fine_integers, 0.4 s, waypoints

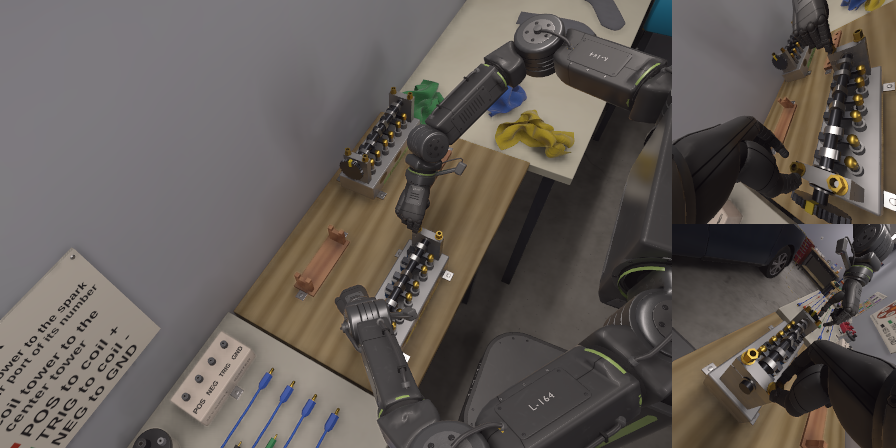R 475 -27 154, 0 -4 -100, -8 100 -3, 1, tips 14 30 104, 13 48 105, 6 37 53, -8 36 47, -18 35 42. L 491 227 170, -3 2 -100, -73 69 3, 13, tips 13 -21 105, 13 -57 105, 5 -36 62, -9 -34 55, -18 -33 50. Base. Camera 275 560 1108, 33 -45 -83, -88 -46 -10
47471,-2734,15429,1222,-31374,550,54,1404,2974,10363,1341,4844,10462,580,3732,5287,-811,3581,4669,-1836,3523,4226,49141,22681,16952,12362,-28680,-467,1322,1308,-2097,10456,1270,-5741,10524,547,-3617,6224,-868,-3434,5502,-1819,-3256,5023,0,0,0

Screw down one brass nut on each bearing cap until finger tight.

47477,-2717,15454,538,-31374,551,0,2268,6959,7654,2329,1104,7762,575,3687,5311,-820,3549,4689,-1794,3479,4272,49119,22689,16962,12363,-28679,-461,1297,1298,-2109,10455,1240,-5646,10517,541,-3646,6193,-871,-3435,5456,-1749,-3247,4966,3,0,0
